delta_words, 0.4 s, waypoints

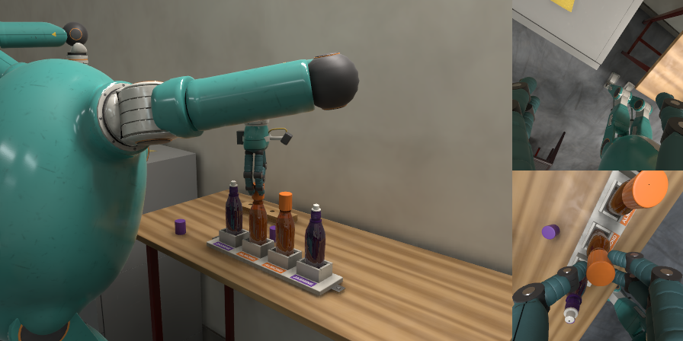R 4 325 1056, 3 100 -4, -23 -3 -97, 19, tips 0 -18 145, 12 19 146, -12 19 146. L -536 205 1443, -1 100 -1, 97 0 -25, 126, tips 0 75 145, 12 -74 147, -12 -74 147. Base. Camera 501, 0 26 97, 100 0 0

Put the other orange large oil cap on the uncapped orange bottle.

R right 1 down 3 near 1 cw 53 close 15t500515494i500486495m500487496 L right 0 B500500500
